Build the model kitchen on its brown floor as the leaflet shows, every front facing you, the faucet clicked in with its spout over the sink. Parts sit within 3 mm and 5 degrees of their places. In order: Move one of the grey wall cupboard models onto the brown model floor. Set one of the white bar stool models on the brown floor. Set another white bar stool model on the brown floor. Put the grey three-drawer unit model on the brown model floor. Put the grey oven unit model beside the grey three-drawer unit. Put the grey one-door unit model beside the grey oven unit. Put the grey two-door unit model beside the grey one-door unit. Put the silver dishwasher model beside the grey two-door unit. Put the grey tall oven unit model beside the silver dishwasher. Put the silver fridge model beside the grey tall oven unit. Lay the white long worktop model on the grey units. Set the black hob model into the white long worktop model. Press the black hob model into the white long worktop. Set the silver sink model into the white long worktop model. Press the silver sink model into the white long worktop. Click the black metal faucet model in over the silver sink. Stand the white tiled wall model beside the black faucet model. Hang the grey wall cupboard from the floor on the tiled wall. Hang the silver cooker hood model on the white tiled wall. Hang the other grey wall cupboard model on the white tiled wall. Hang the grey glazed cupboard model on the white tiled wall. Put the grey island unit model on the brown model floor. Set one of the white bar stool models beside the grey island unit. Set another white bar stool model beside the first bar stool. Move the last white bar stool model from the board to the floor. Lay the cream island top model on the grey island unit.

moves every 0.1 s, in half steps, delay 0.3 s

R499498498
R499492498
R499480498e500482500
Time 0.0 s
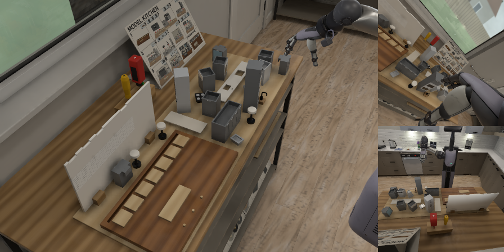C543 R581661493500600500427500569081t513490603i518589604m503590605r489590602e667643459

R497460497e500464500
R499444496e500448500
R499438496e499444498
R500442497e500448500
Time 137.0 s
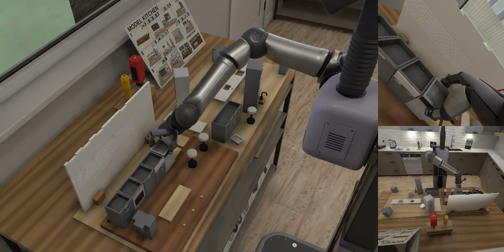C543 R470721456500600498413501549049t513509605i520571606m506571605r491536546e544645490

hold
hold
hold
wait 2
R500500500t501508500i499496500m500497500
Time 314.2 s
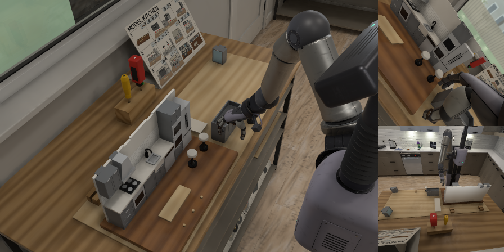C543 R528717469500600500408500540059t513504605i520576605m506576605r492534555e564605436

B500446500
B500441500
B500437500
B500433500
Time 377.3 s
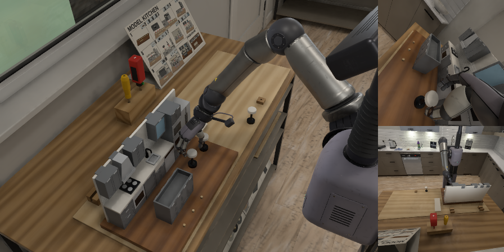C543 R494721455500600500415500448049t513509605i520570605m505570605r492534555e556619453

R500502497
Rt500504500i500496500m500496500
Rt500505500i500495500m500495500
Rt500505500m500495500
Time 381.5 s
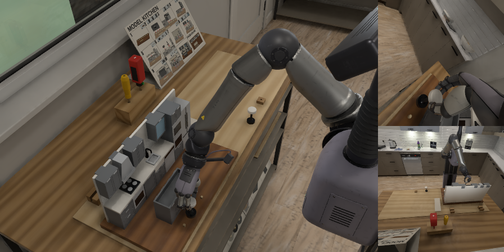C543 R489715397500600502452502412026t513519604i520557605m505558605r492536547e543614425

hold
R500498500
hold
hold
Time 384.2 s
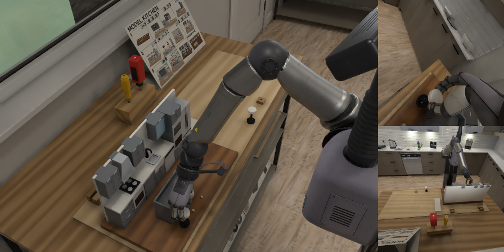C543 R488722396499600503452502412026t513519604i520557605m506558605r492536547e541619428

hold
hold
hold
hold
hold
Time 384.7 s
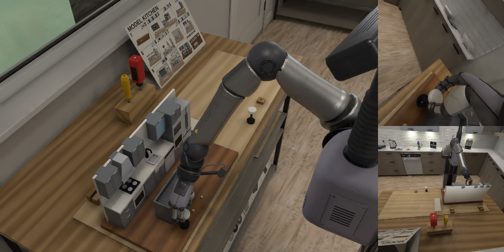C543 R488723396498600503452502412026t513519604i520557605m506558605r492536547e540620428

R500504500t502523493i499490497m499490496
R500508500t502521494
Rt500507499i499497499m500497499
Rt500499500i500501500m501501500
Rt500497500i500502500m501502500
Rt500497500i500503500m500503500
Rt500496500i500504500m500504500
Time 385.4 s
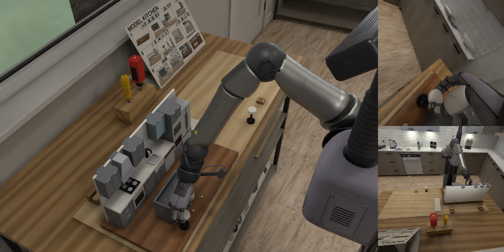C543 R488724396498600503452502412027t513518605i520557605m506558605r492536547e540620429

Rt500494500i500508500m500508500r500499504
Rm500506500
Rt500497500i500505500m499504500r500500505
Rr500499505
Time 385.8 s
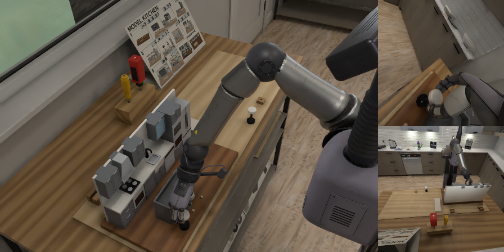C543 R488724396498600503452502412034t513514605i520561605m506562605r492536547e540620429

hold
Rr500499503
hold
hold
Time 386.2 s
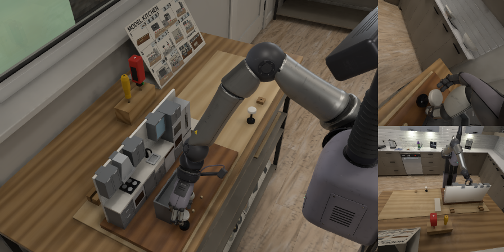C543 R488724396498600503452502412044t512511605i520567605m505567605r492534553e540620429

R500478497
R503456503t500498500i500503500m500503500
R508434528500502500500
R515428561499506498500e547448510
R521444602499510498500e549460539
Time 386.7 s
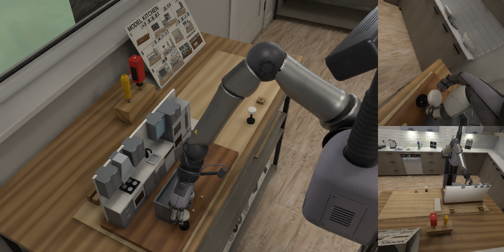C543 R488723396498600503452502412044t512510605i520567605m505567605r492534555e540620428

R528470631499512498500e545478559
R531490647499514498500e537494568
R532498652497516497500e534502568
R532500652499516498500
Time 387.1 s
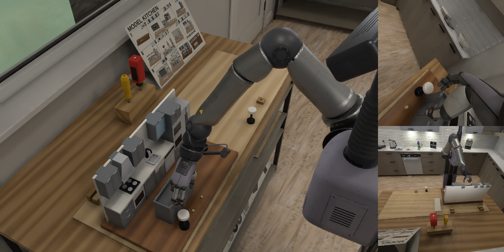C543 R491711411498600503448502415049t512509605i520570605m505570605r492534555e549611432

R532502652499516498500
R532504652499514498500e526520559
R532506649499514498500e524526559
R531508642499514498500e520532557
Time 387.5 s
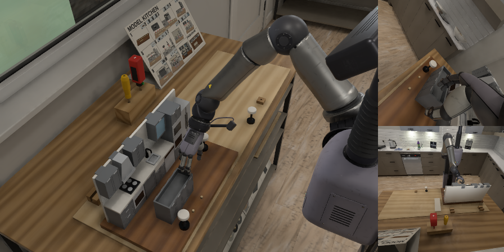C543 R497711438499600501440501420049t512509605i520570605m505570605r492534555e555612444

R529508630499514498500e516532550
R523506604499510498500e511530538
R515504574500508500500e508524528
R508502540e504514515
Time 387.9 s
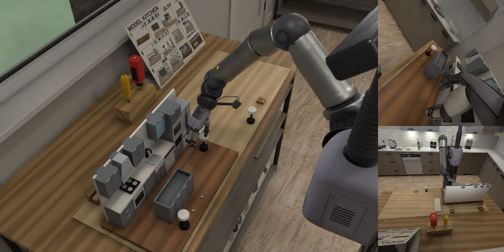C543 R501712460500600500434500425049t512509605i520570605m505570605r492534555e558615452

Re502504506
hold
hold
hold
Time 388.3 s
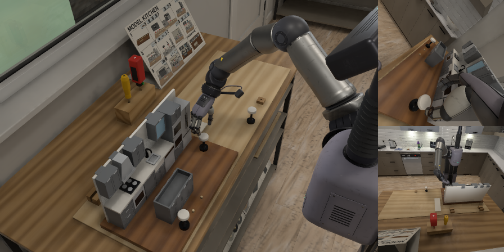C543 R504713473500600499431500428049t512509605i520570605m505570605r492534555e560620457

hold
hold
hold
R499496496
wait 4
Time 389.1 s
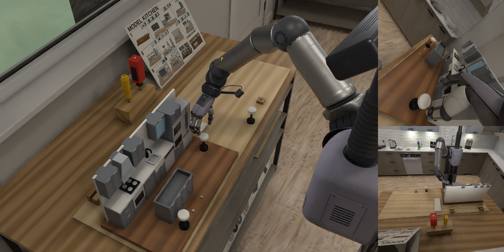C543 R504713473500600500431500428049t512509605i520570605m505570605r492534555e560620457

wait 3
R502510499
R503520500502500499500
R503530500
R501532502
R502532499
R502532499
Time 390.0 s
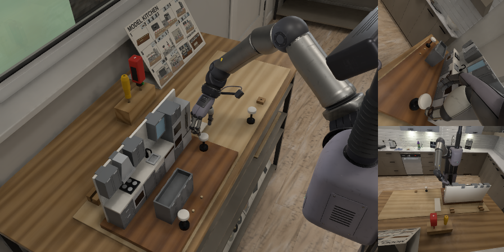C543 R504715473500600500431500428049t512509605i520570605m505570605r492534555e559621458

R500530497
R500528497
R500518497
hold
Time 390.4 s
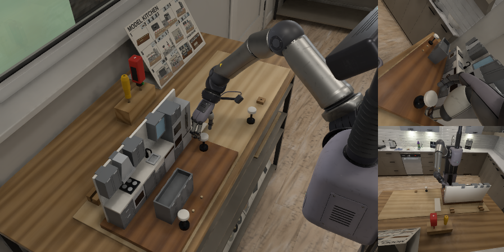C543 R504720474501600500431501428049t512509605i520570605m505570605r492534555e558624459

hold
Rt500505500i500495500m500496500
Rm500495500
Rt500505500i500495500
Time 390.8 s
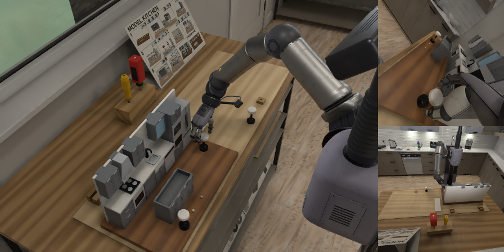C543 R504724474501600500431500428049t512509605i520570605m505570605r492534555e557627460

Rt500505500i500495500m500495500
Rt500504500i500495500m500495500
Rt500504500i500495500
Rt500504500i500496500m500496500
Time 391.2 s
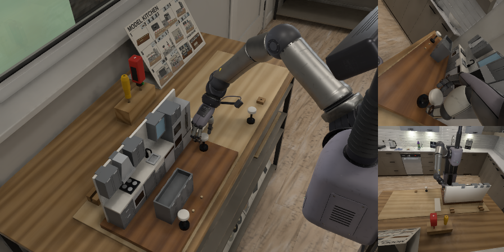C543 R504724473501600500431500428039t513513605i520565605m505565605r492534555e557627460

Rt500504500i500496500m500496500
Rt500505500i500496500m500496500
Rt500502500i499500500m501500500
Rt500507498i499498499m500498499r500500499
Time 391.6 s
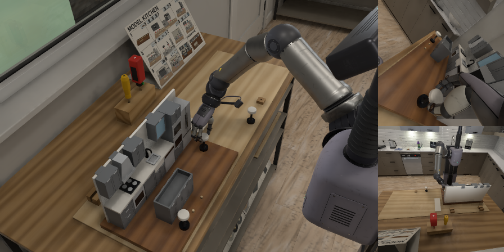C543 R504724473501600500431500428030t513518605i520559605m505560605r492534555e557627460

Rt501513497i499496499m500495498r500500497
Rt501515496i499493498m499493497
Rt501513497m500493498
Rt501514497i499492499m500492498r500500498
Rm500493498r500500498
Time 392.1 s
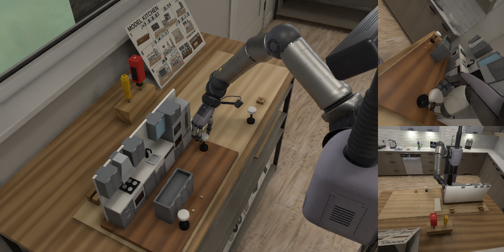C543 R504724473501600500431500428027t513519604i520559605m505560605r492534554e557627460

Rr500500498
Rt500509498i500495499m500495499r500500498
Rr500500498
Rr500500498
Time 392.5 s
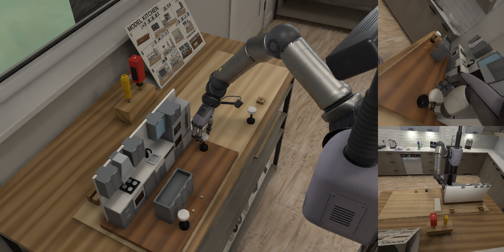C543 R504724473501600500431500428026t513520604i520558605m505559605r492534551e557627460

Rt501510498r500501498
hold
R500496497
R503480495e511486501
R508464485500502500500i499496499r499501499
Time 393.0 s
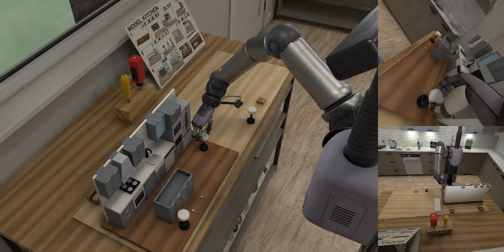C543 R504724473501600500431500428027t512519604i520558605m506559605r492534548e557627460

R526458454500504500500
R548466417500508500500
R562476384500510500500
R563484365500512500500t501511498i500495499m499494498e562440484
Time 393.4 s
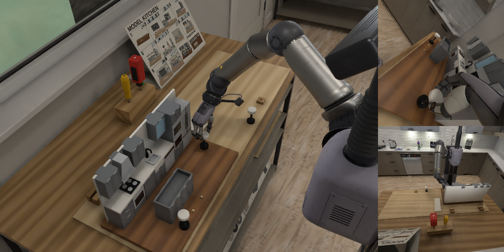C543 R506720471500600500430500428027t513519604i520558605m506559605r491536547e559622459

R550488355500514500500t501513497i500494498e559456492
R529490349500514500500t501514496i499493498m500493497e548476501
R498490349499514498500e519496507
R465492354499516498500m500493498
